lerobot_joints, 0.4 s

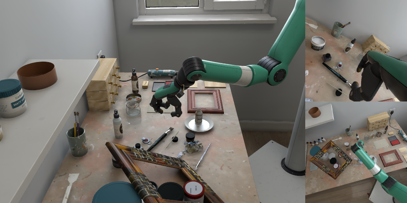R joints 19 20 89 -31 -89 44, 625 -287 130, -12 -1 -99, 34 -94 -3, 23, tips 24 26 134, 26 84 135, 8 54 93. Camera 1315 502 834, -53 -67 -52, -77 63 -4
{"j1.pos": 18.7, "j2.pos": 20.0, "j3.pos": 88.8, "j4.pos": -30.8, "j5.pos": -89.4, "j6.pos": 44.0, "grip.pos": 19, "thumb_x.pos": 23.9, "thumb_y.pos": 26.1, "thumb_z.pos": 134.1, "index_x.pos": 25.6, "index_y.pos": 84.2, "index_z.pos": 135.5, "middle_x.pos": 8.3, "middle_y.pos": 54.1, "middle_z.pos": 93.2}

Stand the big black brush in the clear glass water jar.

{"j1.pos": 13.8, "j2.pos": 34.8, "j3.pos": 58.6, "j4.pos": -40.0, "j5.pos": -87.9, "j6.pos": 53.9, "grip.pos": 16, "thumb_x.pos": 24.1, "thumb_y.pos": 30.2, "thumb_z.pos": 133.6, "index_x.pos": 26.0, "index_y.pos": 81.9, "index_z.pos": 135.5, "middle_x.pos": 8.2, "middle_y.pos": 53.6, "middle_z.pos": 94.0}
